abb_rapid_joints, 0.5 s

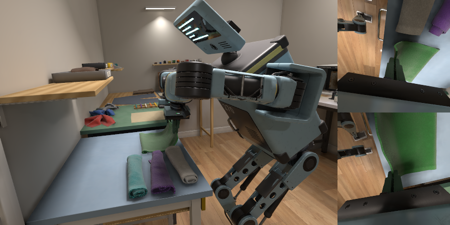R joints 131 60 -97 138 -90 83 -13, 382 -222 845, 7 6 -100, 100 -1 7, 4. L joints 135 13 -100 117 90 -64 14, 384 -56 845, 6 -25 -97, 100 0 7, 3. Torso joints 311. Base. Camera 571 801 1162, -18 -95 -25, -98 20 -5
T_ROB_R: MoveAbsJ [131.2,60.3,-96.8,137.5,-90.5,83.0,-12.5], vmax, fine, tool0;
T_ROB_R: g_MoveTo 3.5;
T_ROB_L: MoveAbsJ [135.1,12.8,-100.5,116.7,89.6,-64.5,13.7], vmax, fine, tool0;
T_ROB_L: g_MoveTo 2.6;
Set_torso [310.6];
Set_base [0.0,0.0,0.0];

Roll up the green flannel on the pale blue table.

T_ROB_R: MoveAbsJ [126.8,61.2,-99.5,140.7,-96.8,80.7,-9.7], vmax, fine, tool0;
T_ROB_R: g_MoveTo 5.7;
T_ROB_L: MoveAbsJ [133.0,11.3,-104.2,119.5,84.0,-61.9,19.1], vmax, fine, tool0;
T_ROB_L: g_MoveTo 0.0;
Set_torso [308.2];
Set_base [0.0,-0.1,0.0];
